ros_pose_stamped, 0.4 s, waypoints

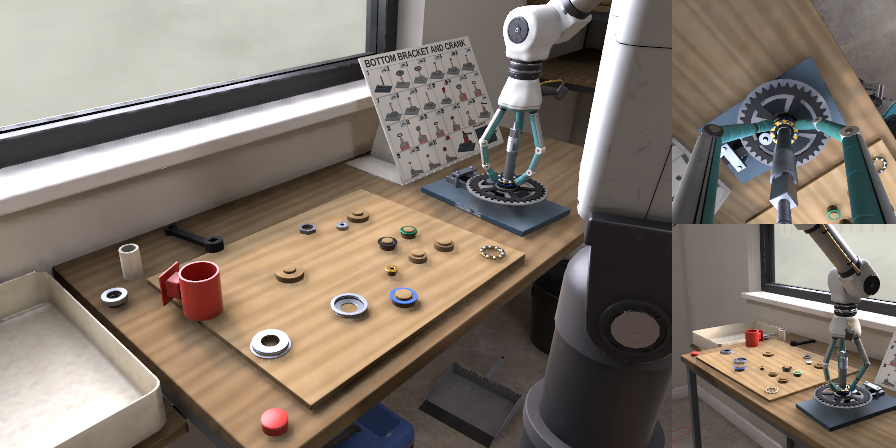R 156 -700 73, 0 0 -100, 3 100 0, 38, tips 0 -24 199, 21 13 199, -23 15 200. Base. Camera 76 456 532, 33 -82 -46, -93 -37 0
pose: {position: {x: 0.1559, y: -0.7004, z: 0.0732}, orientation: {x: 0.014, y: 1.000, z: -0.002, w: 0.000}}
gripper: {position: 0.0382}
thumb: {thumb_x: 0.0000, thumb_y: -0.0241, thumb_z: 0.1987}
index: {index_x: 0.0213, index_y: 0.0130, index_z: 0.1992}
middle: {middle_x: -0.0231, middle_y: 0.0148, middle_z: 0.1995}
base: {forward: 0.0000, left: 0.0000, turn_left: 0.000}

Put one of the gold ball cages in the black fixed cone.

pose: {position: {x: 0.1561, y: -0.7001, z: 0.0729}, orientation: {x: 0.015, y: 1.000, z: -0.001, w: 0.000}}
gripper: {position: 0.0365}
thumb: {thumb_x: 0.0000, thumb_y: -0.0243, thumb_z: 0.1987}
index: {index_x: 0.0218, index_y: 0.0126, index_z: 0.1993}
middle: {middle_x: -0.0233, middle_y: 0.0153, middle_z: 0.1996}
base: {forward: 0.0001, left: 0.0000, turn_left: 0.000}
